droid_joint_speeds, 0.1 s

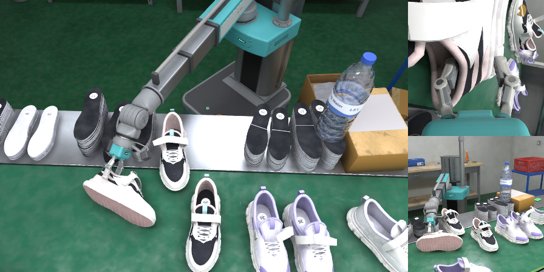R joints -19 165 165 8 -31 -92, 973 325 872, 79 34 -51, 52 9 85, 43. Torso joints 472. Camera 1086 860 1732, -40 -43 -81, -73 68 0

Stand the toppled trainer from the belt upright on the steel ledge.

[0.00, 0.003, 0.003, -0.03, -0.01, 0.00, 0.39, 0.000]
